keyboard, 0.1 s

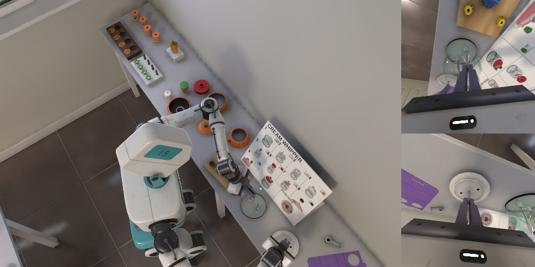R 256 1600 253, 39 84 38, -69 0 72, 7. L 118 1552 467, 46 87 -19, 39 0 92, 6. Base. Camera 2479, -7 89 46, 100 8 0

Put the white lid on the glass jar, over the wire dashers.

R> x7 L> z16
